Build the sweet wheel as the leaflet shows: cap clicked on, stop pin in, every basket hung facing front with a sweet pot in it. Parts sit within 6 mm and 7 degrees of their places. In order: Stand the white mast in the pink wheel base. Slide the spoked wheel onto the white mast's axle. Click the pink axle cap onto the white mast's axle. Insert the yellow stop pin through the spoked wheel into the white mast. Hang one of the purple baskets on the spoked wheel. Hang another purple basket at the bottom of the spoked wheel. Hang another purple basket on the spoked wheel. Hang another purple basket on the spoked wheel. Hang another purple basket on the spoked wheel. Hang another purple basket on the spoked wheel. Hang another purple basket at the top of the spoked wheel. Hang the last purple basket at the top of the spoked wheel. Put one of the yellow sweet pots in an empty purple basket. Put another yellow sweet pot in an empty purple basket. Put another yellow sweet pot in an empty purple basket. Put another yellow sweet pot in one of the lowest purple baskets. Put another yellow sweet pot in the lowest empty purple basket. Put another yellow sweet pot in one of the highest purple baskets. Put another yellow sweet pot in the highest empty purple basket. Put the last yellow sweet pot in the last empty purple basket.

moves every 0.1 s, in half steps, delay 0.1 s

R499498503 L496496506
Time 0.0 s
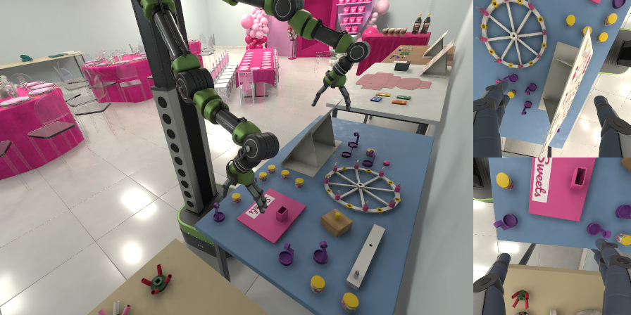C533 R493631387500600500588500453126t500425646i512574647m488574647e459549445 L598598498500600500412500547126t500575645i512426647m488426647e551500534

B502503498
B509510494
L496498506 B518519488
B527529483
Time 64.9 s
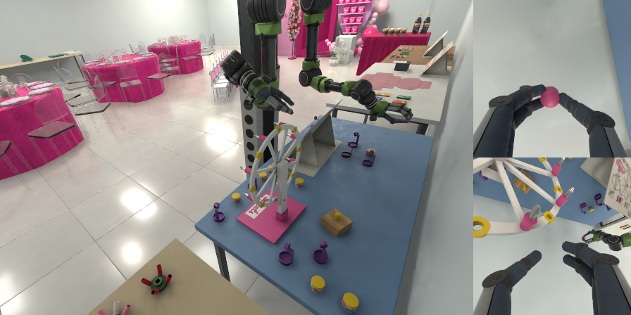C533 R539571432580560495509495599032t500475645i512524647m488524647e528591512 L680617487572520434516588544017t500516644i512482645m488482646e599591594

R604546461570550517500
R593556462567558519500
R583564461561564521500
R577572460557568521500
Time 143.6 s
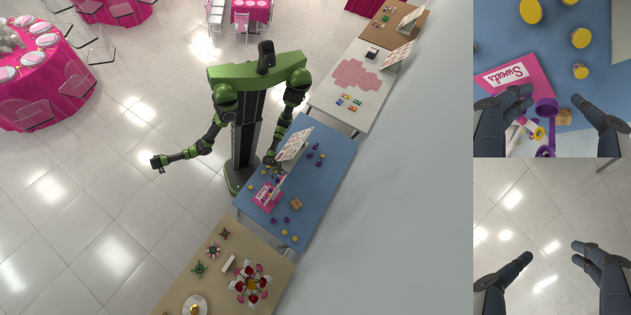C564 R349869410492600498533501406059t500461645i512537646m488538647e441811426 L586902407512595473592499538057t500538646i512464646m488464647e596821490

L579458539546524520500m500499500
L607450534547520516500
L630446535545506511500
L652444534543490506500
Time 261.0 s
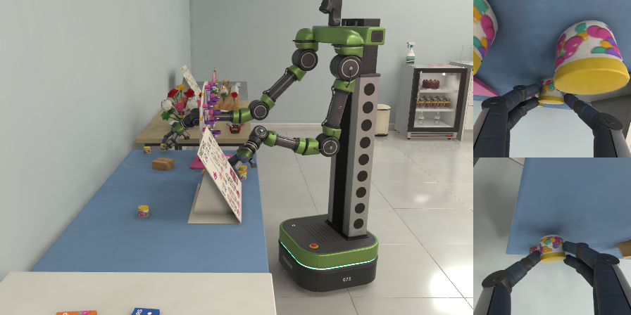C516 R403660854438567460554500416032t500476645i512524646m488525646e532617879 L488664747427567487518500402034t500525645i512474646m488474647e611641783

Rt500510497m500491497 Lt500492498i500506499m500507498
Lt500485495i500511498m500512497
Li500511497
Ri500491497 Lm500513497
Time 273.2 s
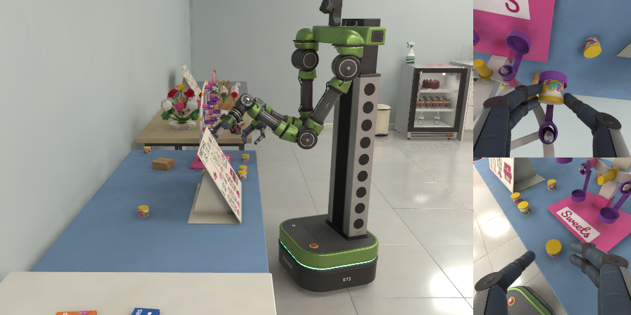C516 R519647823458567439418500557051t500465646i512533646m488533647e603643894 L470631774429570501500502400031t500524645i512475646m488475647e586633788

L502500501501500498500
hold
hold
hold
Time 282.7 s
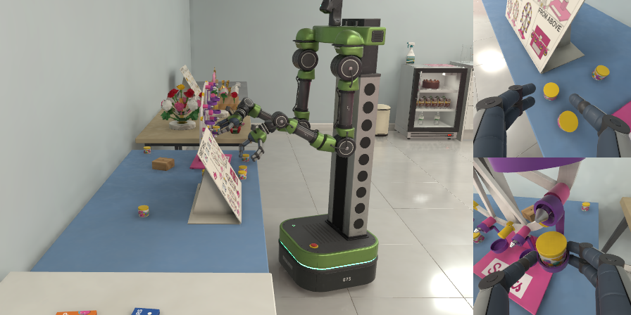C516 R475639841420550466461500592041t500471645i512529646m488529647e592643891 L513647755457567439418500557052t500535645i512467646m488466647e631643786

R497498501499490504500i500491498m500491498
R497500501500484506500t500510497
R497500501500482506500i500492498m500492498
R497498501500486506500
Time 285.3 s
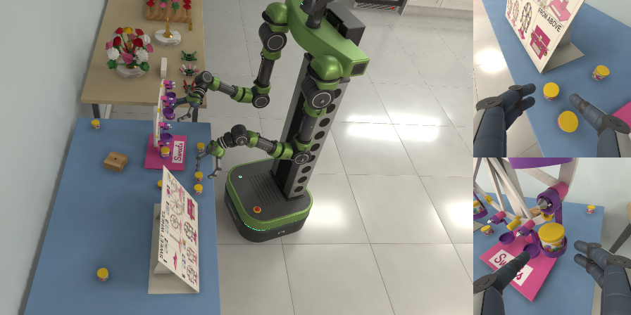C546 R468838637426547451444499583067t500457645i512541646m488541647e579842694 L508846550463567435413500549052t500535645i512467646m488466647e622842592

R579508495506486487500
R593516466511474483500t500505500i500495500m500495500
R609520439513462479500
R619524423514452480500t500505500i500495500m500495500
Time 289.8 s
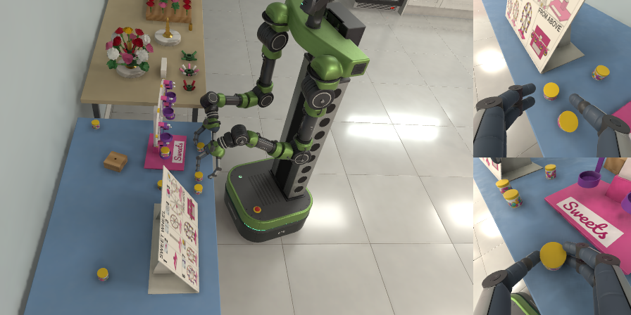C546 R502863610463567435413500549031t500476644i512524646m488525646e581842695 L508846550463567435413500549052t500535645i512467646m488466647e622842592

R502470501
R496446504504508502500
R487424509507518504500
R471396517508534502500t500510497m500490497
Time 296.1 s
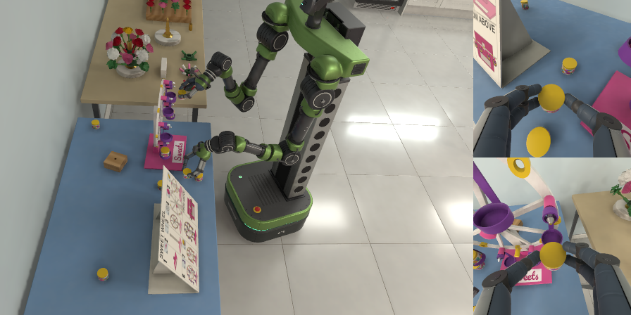C546 R475800632425566500498497600031t500476645i512524646m488524646e553837676 L487851556445568451437505578031t500524645i512476646m488476646e608841588

L451486621503572499500
L457486613504568502500
L462488602503560504500
L471490580502548505500
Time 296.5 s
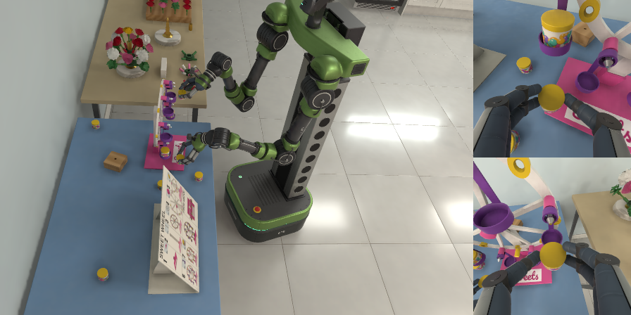C546 R475800632425566500498497600031t500476645i512524646m488524646e553837676 L479848575432569475470505595031t500524645i512476646m488476646e601840588

L480492557503534504500
L487494534
L495498518502510501500
hold
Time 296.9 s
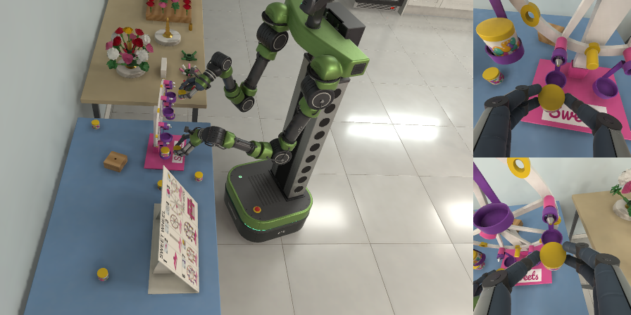C546 R475800632425566500498497600031t500476645i512524646m488524646e553837676 L475847585427567491490503599031t500524645i512476646m488476646e597839587

L501498503
hold
hold
R496498500
R489496499502500501500t500510498i500490497
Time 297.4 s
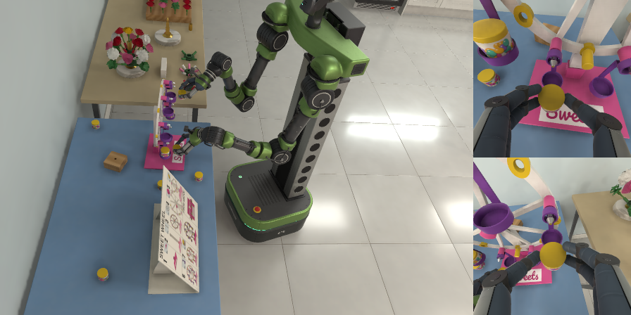C546 R475800632425566500498497600031t500476645i512524646m488524646e553837676 L474847586426567492492503600031t500524645i512476646m488476646e596839587

R482496500
R478496500
R478496500502502501500
R478498500
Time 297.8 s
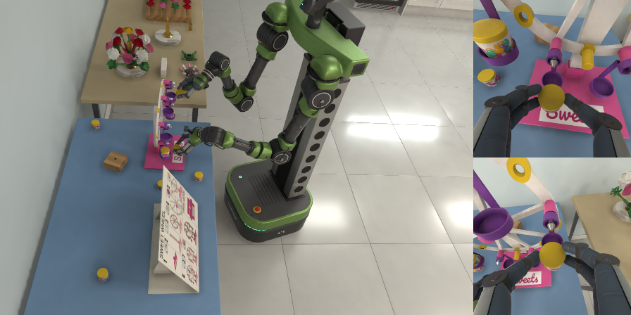C546 R472800632425566501498496600032t500475645i512524646m488524646e551836675 L474847586426567492492503600031t500524645i512476646m488476646e596839587

R478498500t500510497i500492498m500491498
R476498499502500501500
R475498501m500492498
R475500501501500503500t500509498
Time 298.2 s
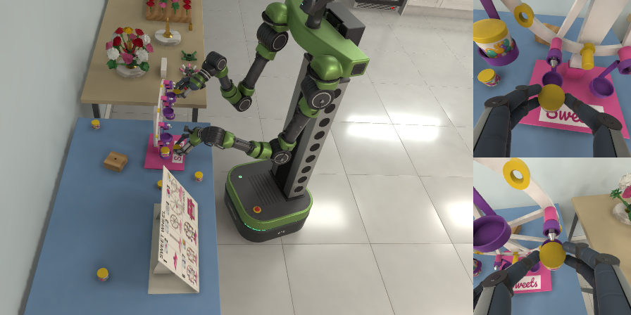C546 R468800632424565502498495600032t500475645i512524646m488524646e549836674 L474847586426567492492503600031t500524645i512476646m488476646e596839587

R475502501
R478504500
R482506500502500501500
R487510500
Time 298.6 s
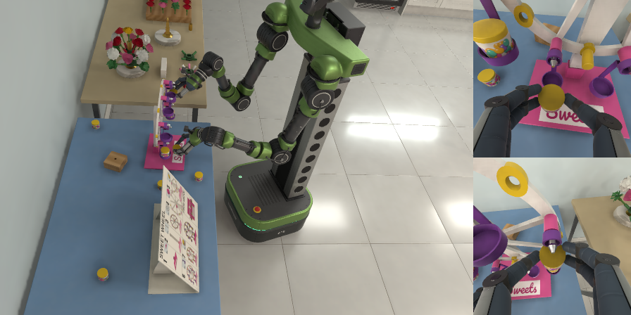C546 R464800632424565502499495600032t500475645i512524646m488524646e547835674 L474847586426567492492503600031t500524645i512476646m488476646e596839587

R493514501
R497516501
R500516500i500493498
R500514500
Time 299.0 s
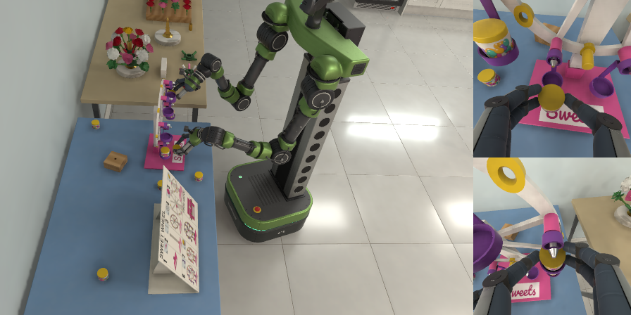C546 R463803632424565503499494600032t500475645i512524646m488524646e548835675 L474847586426567492492503600031t500524645i512476646m488476646e596839587

hold
R502504501
hold
hold
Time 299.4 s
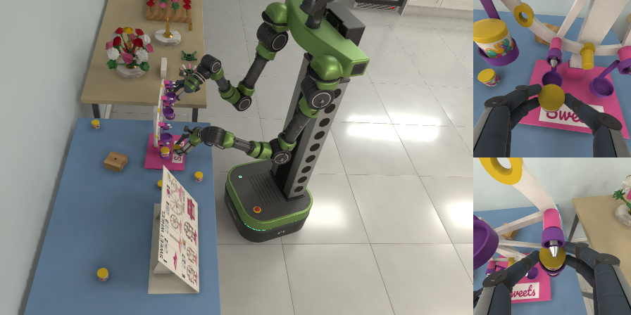C546 R463804632424565503499494600032t500475645i512524646m488524646e549836676 L474847586426567492492503600031t500524645i512476646m488476646e596839587

hold
hold
Rt500504499i500496499m500496499
Rt500501500i500499500m500499500
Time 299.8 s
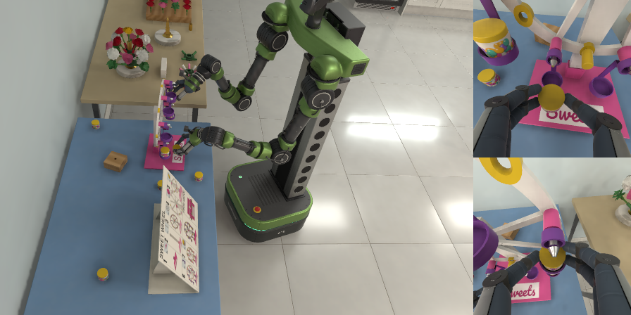C546 R463804632424565503499494600032t500475645i512524646m488524646e549836676 L474847586426567492492503600031t500524645i512476646m488476646e596839587

Rt500499500i500502500m500502500
Rt500497500i500503500m500503500
Rt500496500i500504500m500504500
Rt500493500i500507500m500507500
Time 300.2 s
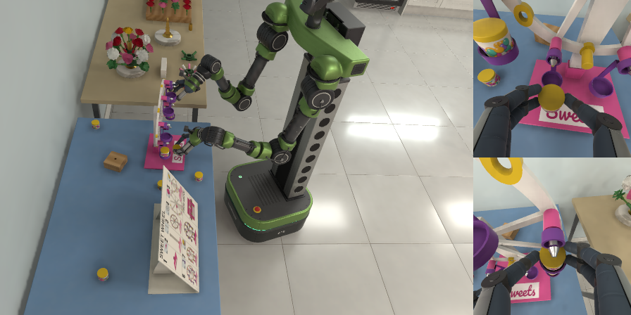C546 R463804632424565503499494600037t500472646i512526646m488527647e549836676 L474847586426567492492503600031t500524645i512476646m488476646e596839587

hold
hold
hold
hold
R509498500
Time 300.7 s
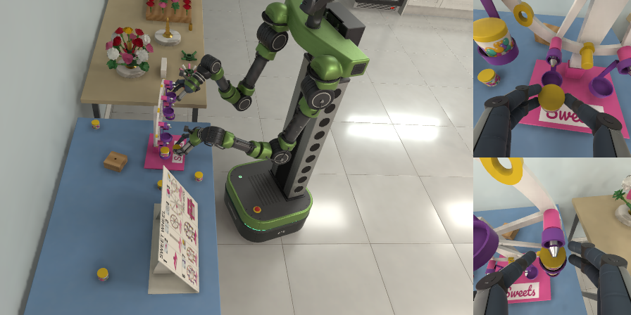C546 R463804632424565503499494600049t500466646i512533646m488533647e549836676 L474847586426567492492503600031t500524645i512476646m488476646e596839587

R522496500
R541492498
R562488497
R572490494498500499500
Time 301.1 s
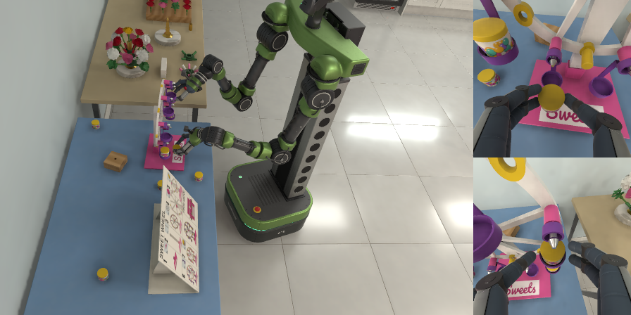C546 R466804632424565503499494600049t500466646i512533646m488533647e550836676 L474847586426567492492503600031t500524645i512476646m488476646e596839587

R572494489497498496500
R565506472496492494500t500499500i500501500m500501500
R559522449498480490500
R544536426502468492500
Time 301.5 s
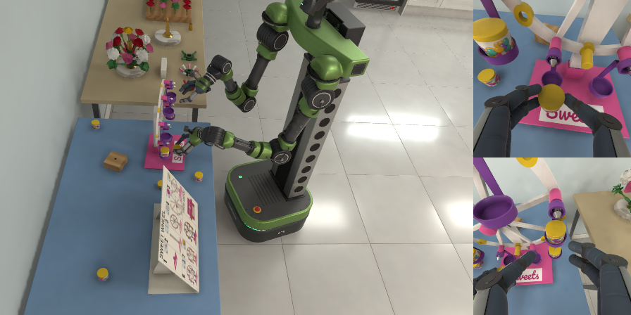C546 R477803629425566500497496600050t500466646i512533646m488533647e555838676 L474847586426567492492503600031t500524645i512476646m488476646e596839587

R522546412508458497500t500499500
R501546418512458504500
R487540437511464505500
R484528461508476506500
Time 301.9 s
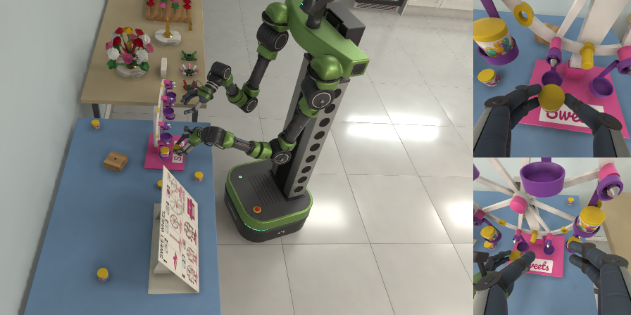C546 R480810617427567488477491597051t500465646i512533646m488534647e557838676 L474847586426567492492503600031t500524645i512476646m488476646e596839587

hold
R495506493
hold
R500500500500498500500
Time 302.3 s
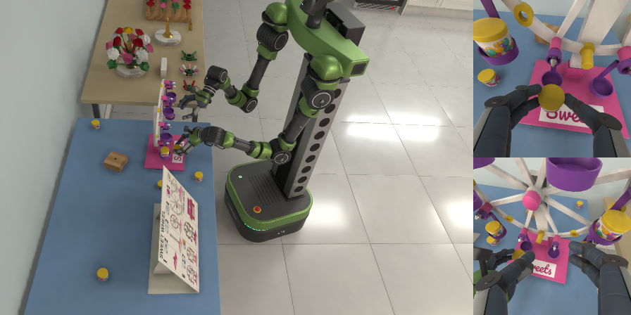C546 R478813613426566485470488595051t500465646i512533646m488534647e557838676 L474847586426567492492503600031t500524645i512476646m488476646e596839587

R502500501
hold
hold
L496498500
L489498499497500501500
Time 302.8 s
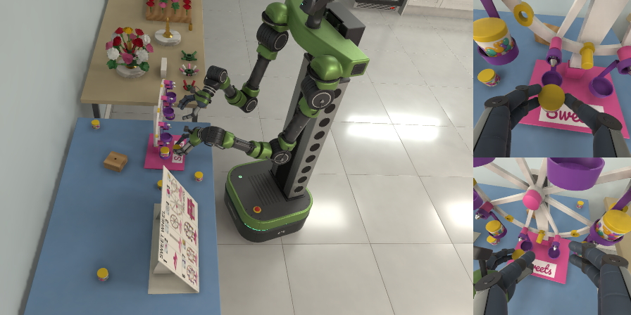C546 R478813613427566484469488594051t500465646i512533646m488534647e557838676 L474847586426567492492503600031t500524645i512476646m488476646e596839587

L483496498
L479498498497502501500t500491498i500510497m500509498
L477498497499502502500
L476498499499502502500
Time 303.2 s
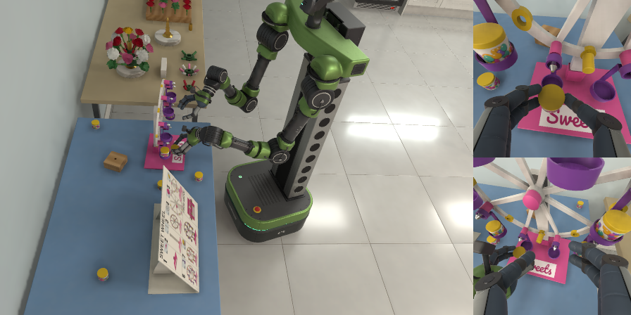C546 R478813613427566484469488594051t500465646i512533646m488534647e557838676 L471847586426567492493504600031t500524645i512476646m488476646e594839587

L477498497
L476498499497500501500
L476500499
L476500499
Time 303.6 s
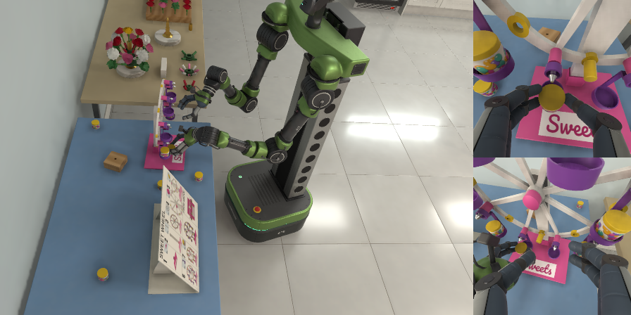C546 R478813613427566484469488594051t500465646i512533646m488534647e557838676 L467847585426566492493504600031t500525645i512476646m488476646e591838586

L476500499499500502500
L477502497i500508498m500508498
L479504498
L483508498
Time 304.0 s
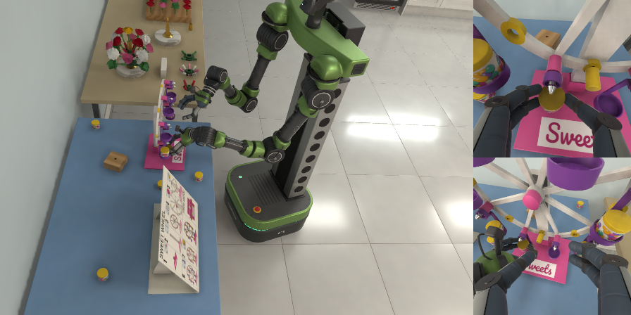C546 R478813613427566484469488594051t500465646i512533646m488534647e557838676 L463848585425566491493505600031t500525645i512476646m488476646e588837586

L489512499
L496514500
L500514500
L502514501
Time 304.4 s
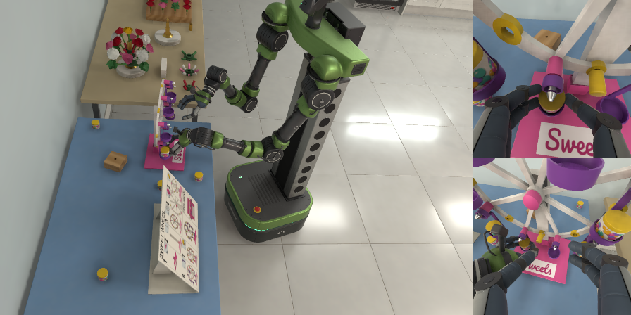C546 R478813613427566484469488594051t500465646i512533646m488534647e557838676 L461849585425566491493505600031t500525645i512476646m488476646e586836586

hold
hold
hold
hold
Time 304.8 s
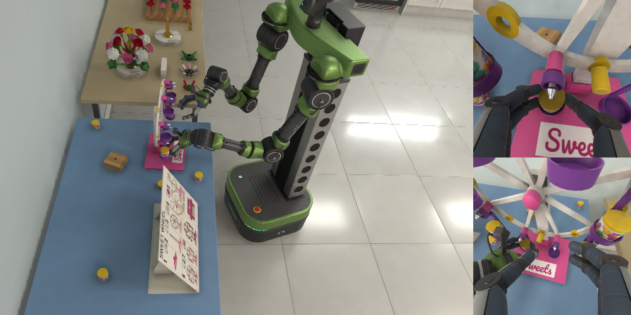C546 R478813613427566484469488594051t500465646i512533646m488534647e557838676 L461851585425566491493505600031t500525645i512476646m488476646e587836586

Lt500493498i500506498m500506498
Lt500498500i500502500m500502500
Lt500501500i500499500m500499500
Lt500502500i500498500m500498500
Lt500503500i500497500m500497500
Lt500504500i500496500m500496500
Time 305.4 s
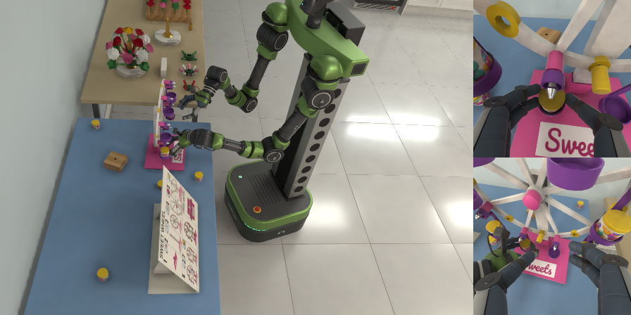C546 R478813613427566484469488594051t500465646i512533646m488534647e557838676 L462851585425566491493505600036t500527645i512474646m488474647e587836586

Lt500506500i500494500m500493500
Lt500505500i500494500
Lt500504500
hold
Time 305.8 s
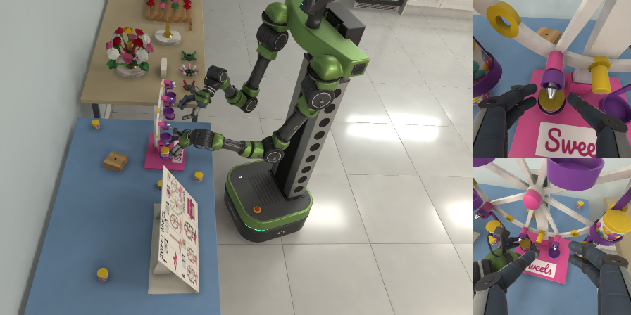C546 R478813613427566484469488594051t500465646i512533646m488534647e557838676 L462851585425566491493505600047t500533645i512468646m488468647e587836586

L504498502
L514496503
L531494505
L555490507
L571486506497502501500
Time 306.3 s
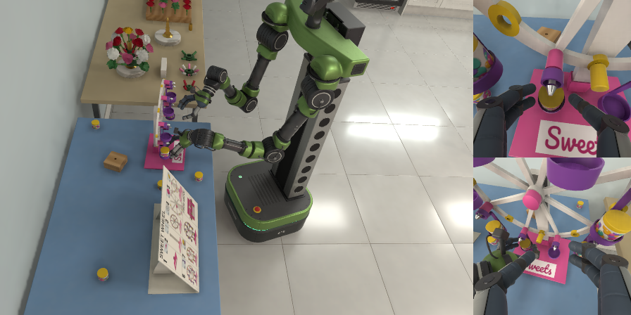C546 R478813613427566484469488594051t500465646i512533646m488534647e557838676 L463851585425566491493505600050t500534645i512467646m488467647e588837586

L572486505488510501500
L563484500476520504500t500501500i500499500m500499500
L549480491462530505500
L541474480451536509500
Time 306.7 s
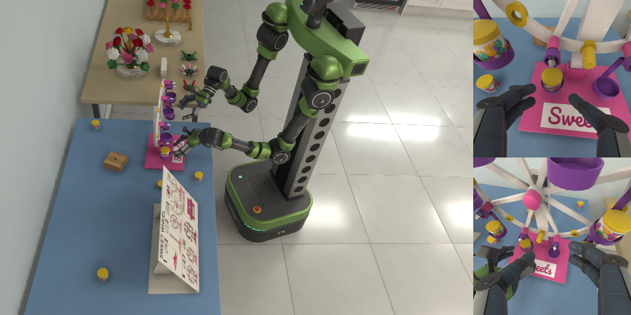C546 R478813613427566484469488594051t500465646i512533646m488534647e557838676 L473849586424565491497510599050t500534645i512467646m488467647e596839587

L536468469441538511500
L531464460436538512500
L526458453434536511500
L520454447432536511500
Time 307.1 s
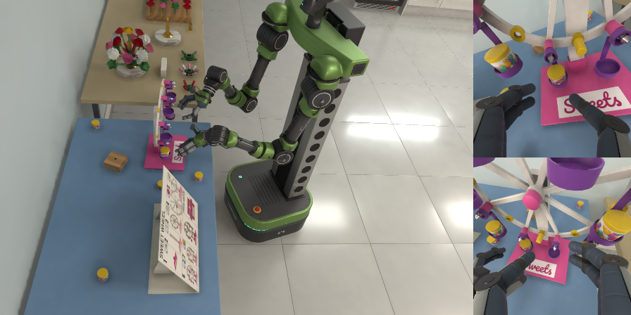C546 R478813613427566484469488594051t500465646i512533646m488534647e557838676 L479845582419558489514537592051t500535645i512467646m488466647e599840587

L515450443432534511500
L511448438430532510500
L509446433429530507500
R503500499 L506444431428528506500
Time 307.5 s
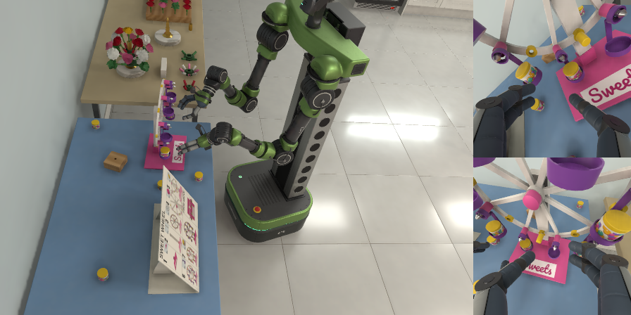C546 R478813613427566484469488594051t500465646i512533646m488534647e557838676 L481837573413548486526568569051t500535645i512466646m488466647e599840586

R506504492500496500500 L502444429427528503500
R513512482501490498500 L501442427426526501500
R528528462502478496500 L499440426427526499500
R541544440502466496500 L499438426426526496500
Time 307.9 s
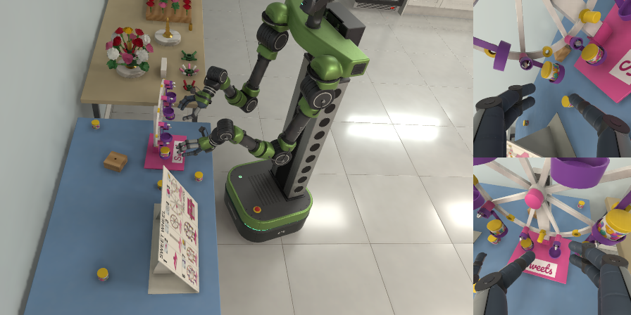C546 R478814612427566483467488594051t500465646i512533646m488534647e557838676 L481829562410539483532589534051t500535645i512466646m488466647e596839585

R557562417501454494500 L498436428427524494500
R571574399501446494500 L498434428427524490500
R581582388497440492500 L498434428426524487500
R587586385493438492500 L497432429428524484500
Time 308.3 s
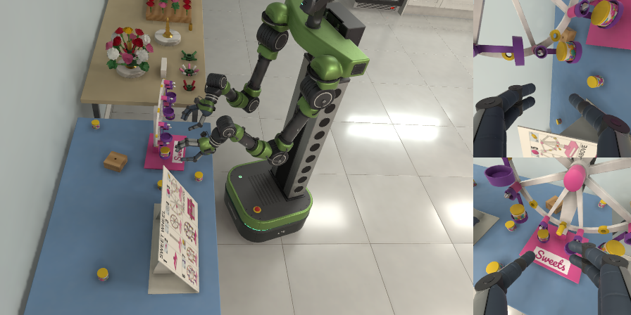C546 R486822601434568470449488585051t500465646i512533646m488534647e560839677 L481819551408534481536593493051t500535645i512466646m488466647e591837582

R590588384489440490500 L497434429428522482500
R589586386488442489500 L497436434431520481500
R579584396485450490500 L498446445444516483500
R565576410486458493500 L500458460456512485500
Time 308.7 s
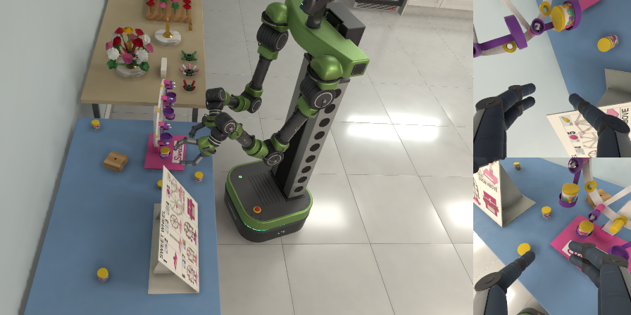C546 R499835582450569449425494565051t500465646i512533646m488534647e563840677 L480809540408535480540580455051t500535645i512466646m488466647e584835579

R540564433488472496500 L501474476
R521548454492482498500
R508530475 L502494496494500499500
hold
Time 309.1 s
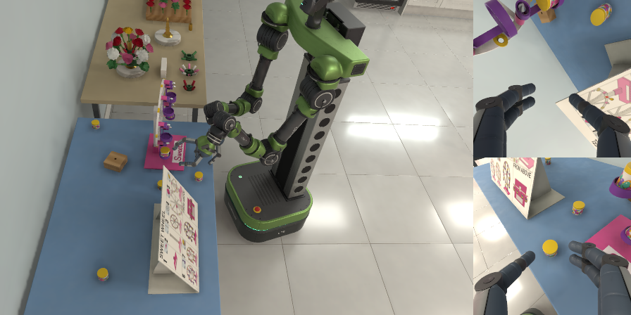C546 R507846570462567437414499551051t500465646i512533646m488534647e564840677 L480804534410537478542567439051t500535645i512466646m488466647e581833578

hold
hold
hold
hold
hold
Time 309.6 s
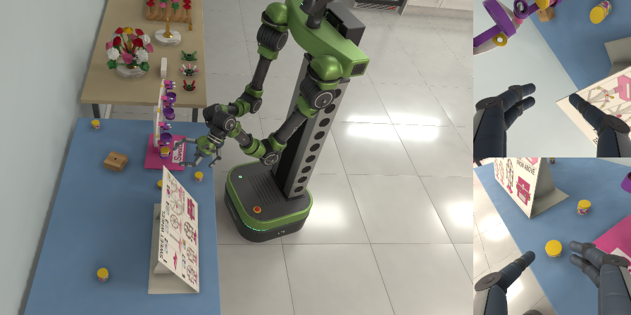C546 R507848568463567435413500549051t500465646i512533646m488534647e564839676 L480804534410537478542567438051t500535645i512466646m488466647e581833578

hold
L503496504
hold
hold
L501498503
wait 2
R499508497
R495520493
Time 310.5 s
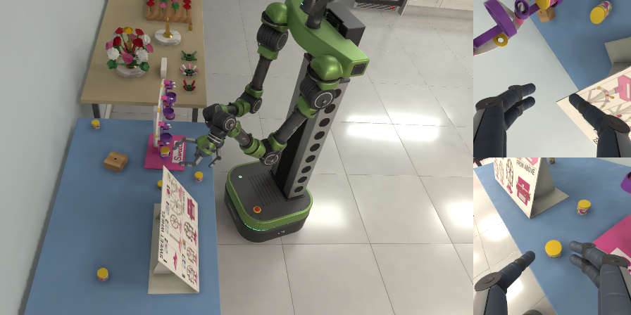C546 R507848568463567435413500549051t500465646i512533646m488534647e564839676 L480804534410536478542567438051t500535645i512466646m488466647e581833578

R488538483
R486554475
R485556472
R488550476
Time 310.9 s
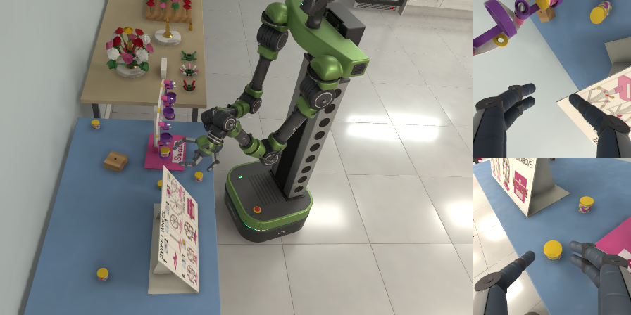C546 R505854565463567435413500549051t500465646i512533646m488534647e563839675 L480804534410537478542567438051t500535645i512466646m488466647e581833578

R489540481
R492534485
R493528487
R494524490
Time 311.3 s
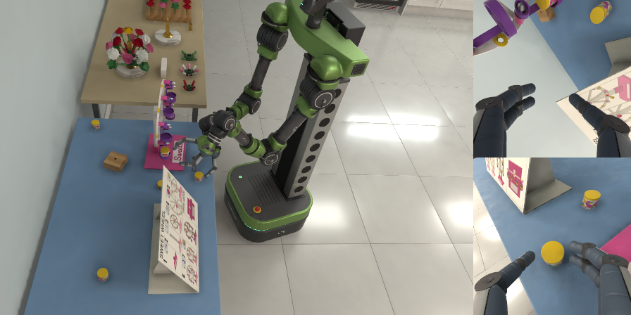C546 R504860562463567435413500549051t500465646i512533646m488534647e562839674 L480804534410536478542567438051t500535645i512466646m488466647e581833578

R496516494
hold
hold
Rt500504500i500496500m500496500
